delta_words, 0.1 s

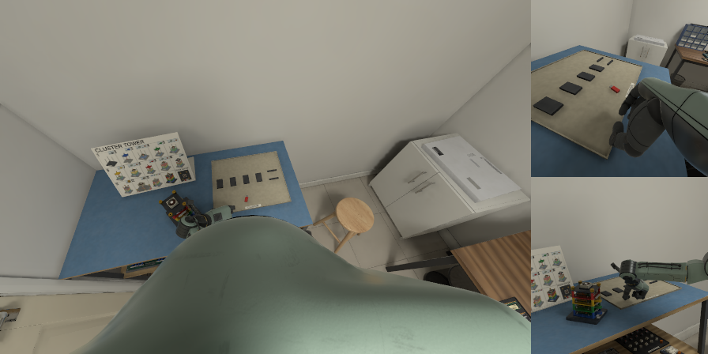R -223 897 350, -12 89 43, 97 1 25, 7, tips 23 38 129, 24 75 131, 8 53 90, -13 48 80. Base. Camera 941, 0 85 53, 100 0 0

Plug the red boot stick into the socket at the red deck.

R right 47 down 2 away 30 cw 9 tipright 1 close 1t500499499i500500500m500500500r500500500 B500500500
